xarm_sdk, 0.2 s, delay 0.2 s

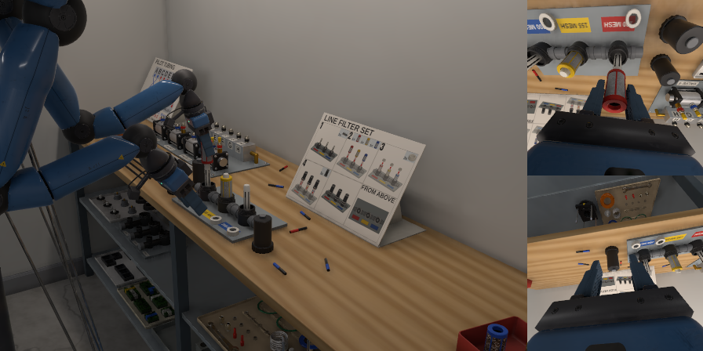R 354 -220 166, 57 0 -82, 0 100 0, 49. L 583 109 176, 27 -6 -96, 21 98 0, 38. Base. Camera -237 -1327 711, 55 76 -35, 81 -58 0
right.set_servo_cartesian([354.1, -219.6, 166.3, -180.0, 34.8, 179.9])
right.set_gripper_position(446)
left.set_servo_cartesian([582.8, 109.4, 176.0, -179.9, 16.4, 167.8])
left.set_gripper_position(341)
base.move(0.0, 0.0, 0.0)

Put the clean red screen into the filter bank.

right.set_servo_cartesian([354.0, -219.7, 166.1, -180.0, 34.8, 179.9])
left.set_servo_cartesian([583.2, 109.3, 144.9, -179.9, 16.4, 167.8])
left.set_gripper_position(229)
base.move(0.0, -0.1, 0.0)
